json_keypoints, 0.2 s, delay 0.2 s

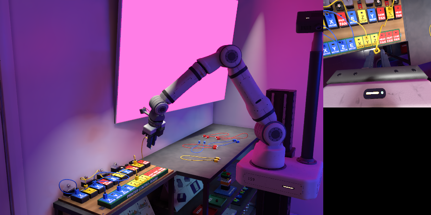R 325 -486 232, -22 -34 -92, -98 11 19, 18. Base. Camera 1444 295 654, -83 -53 -18, -54 84 0
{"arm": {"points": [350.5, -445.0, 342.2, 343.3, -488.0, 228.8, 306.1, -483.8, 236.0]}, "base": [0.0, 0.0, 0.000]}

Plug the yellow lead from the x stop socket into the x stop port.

{"arm": {"points": [401.9, -469.5, 272.8, 384.0, -527.5, 168.8, 365.3, -520.4, 170.0]}, "base": [0.1, 0.0, 0.000]}
